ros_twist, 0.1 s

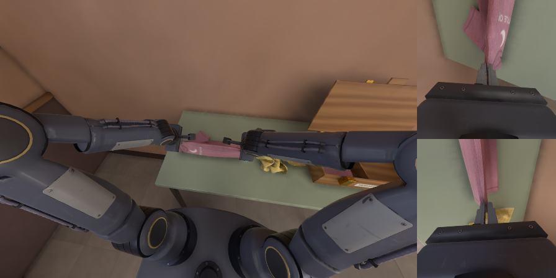R 436 -93 109, 50 0 -87, 87 0 50, 5. L 434 212 110, 50 0 -86, -86 -1 -50, 3. Base. Camera 47 12 651, 61 9 -79, 15 -99 0

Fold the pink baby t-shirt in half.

right_twist: {linear: {x: -0.088, y: -0.001, z: -0.088}, angular: {x: 0.00, y: 0.00, z: 0.00}}
right_gripper: {position: 0.007}
left_twist: {linear: {x: -0.088, y: 0.001, z: -0.093}, angular: {x: 0.00, y: 0.00, z: 0.00}}
left_gripper: {position: 0.000}
cmd_vel: {linear: {x: 0.000, y: 0.000}, angular: {z: 0.00}}
